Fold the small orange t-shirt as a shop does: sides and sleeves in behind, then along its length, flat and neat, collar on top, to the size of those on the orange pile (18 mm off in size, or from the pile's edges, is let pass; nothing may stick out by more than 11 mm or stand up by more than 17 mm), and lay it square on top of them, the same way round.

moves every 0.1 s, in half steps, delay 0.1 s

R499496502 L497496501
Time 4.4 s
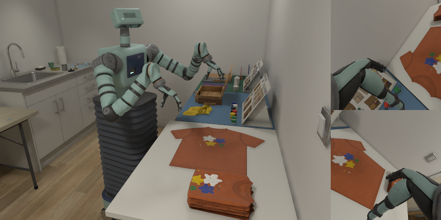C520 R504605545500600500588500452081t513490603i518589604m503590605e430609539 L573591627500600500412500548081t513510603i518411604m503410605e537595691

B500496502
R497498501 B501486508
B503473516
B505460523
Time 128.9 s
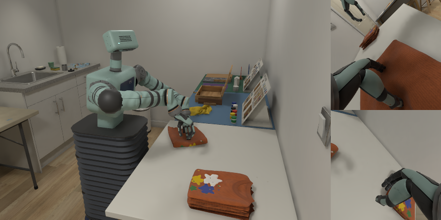C520 R520629513492600503596509473024t513521605i518558605m503558605e448568467 L527666588501600496479504598081t513506603i518410604m504410605e503629683

Lm500500501
Li500501500
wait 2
Li500501501
Lm500501500
hold
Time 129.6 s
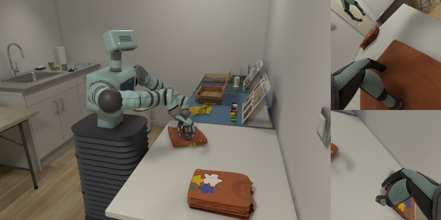C520 R520628513492600503596509473024t513521605i518558605m503558605e448568467 L527666588501600496479504598081t513506602i518410604m503410606e503629683

hold
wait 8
L497492501t500488503i500509502m500506500
L498484499503502499500t499489502i500514501m500511500
L500482500503504499500i500514501m500512500
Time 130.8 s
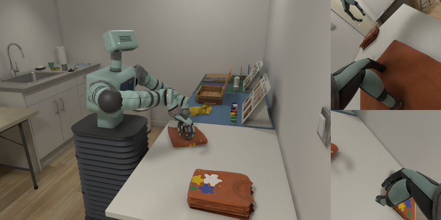C520 R520629513492600503596509473024t513521605i518558605m503558605e448568467 L527665588501600496479504598080t513505603i518413605m503411605e503629683

L499480502500504500500i500509500m500512500
L498478504500504500500t500497500m500505500
L498478504500504500500m500505500
L498480504500506500500t501488500i500506500
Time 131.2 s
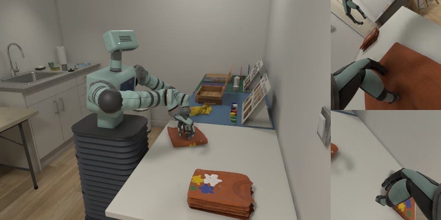C520 R520629513492600503596509473024t513521605i518558605m503558605e448568467 L527662589501600497482503598056t512495605i518427606m503426605e505626683

L498480504500510500500t500499500i500500499m500502500
L498478504500518500500t500492500i500504500m500504500
L497478507502524501500t500504500i500497500m500500499
L497478512503528499500i500498500m500499500
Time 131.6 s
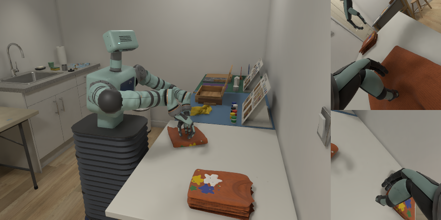C520 R520628513492600503596509473024t513521605i518558605m503558605e448568467 L527657589501600497491503600048t513489605i518430605m503429605e507623684

L498476514503532499500
L496476518502532501500
L492476521502532501500
L494478522502534501500
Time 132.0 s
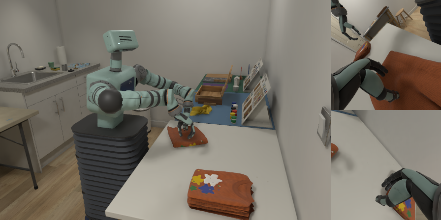C520 R520629513492600503596509473024t513521605i518558605m503558605e448568467 L526653592500600499514501599052t513492605i518428605m503428605e510617685

L494482522502534501500
L492484521502534501500
L494488522503534499500
L493494519503534499500
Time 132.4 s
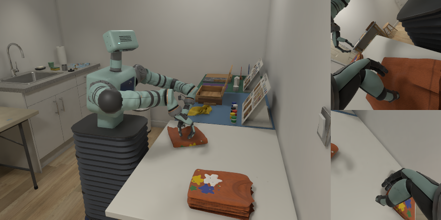C520 R520629513492600503596509473024t513521605i518558605m503558605e448568467 L525649597500600500539500592052t513493605i518428605m503428605e512613685

L492496516500536500500
L495496515500536500500
L496498514502534501500
L494498513502534501500
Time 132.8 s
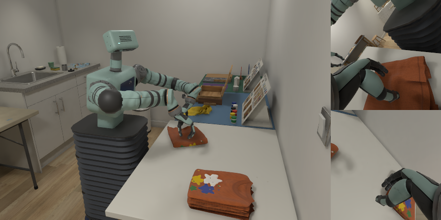C520 R520629513492600503596509473024t513521605i518558605m503558605e448568467 L524648601501600500563500578052t513493605i518428605m503428605e513611684

L492496512500532500500
L494496513500530500500
L495498511500530500500
L495498511500528500500
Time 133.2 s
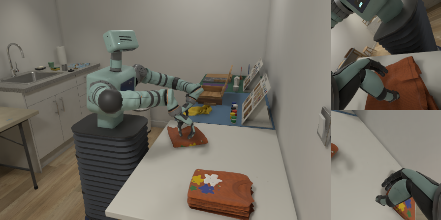C520 R520629513492600503596509473024t513521605i518558605m503558605e448568467 L523648603500600500580500560052t513493605i518428605m503428605e515610681

L495498511502526501500
L494498508502526501500
L494496508501526498500
L494496508501524498500
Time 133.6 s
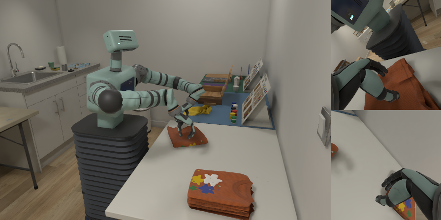C520 R520629513492600503596509473024t513521605i518558605m503558605e448568467 L522649605500600500591500541052t513493605i518428605m503428605e517608679

L494498508500522500500
hold
L499498502500504500500
hold
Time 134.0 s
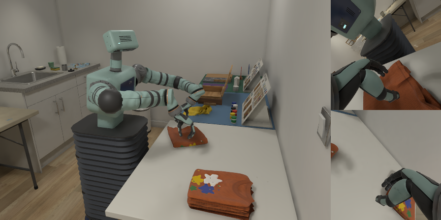C520 R520629513492600503596509473024t513521605i518558605m503558605e448568467 L522649607500600500596500527052t513493605i518428605m503428605e518607677

hold
R497500516498502499500t500503500i500498500m500497500 L496500500
R495504531499504497500t500505499m500499500 L494504499500502500500
R494506537499506497500t501514496i500492498m500496498 L496506498
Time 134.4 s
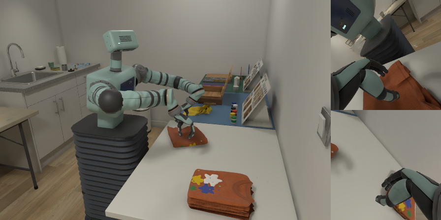C520 R520629515492600502596509473023t513522605i518557605m503557605e449569468 L522649607500600500596500527052t513493605i518428605m503428605e518607677

R494508541499506497500t500502500i500499500m500499500 L496506498500502500500
R493510543499506497500t500507498i500495499m500497499 L495506497500502500500e497514492
R492512545499506497500t499494502i500502501m500500501 L495506497500504500500
R492516549499508497500 L493508497
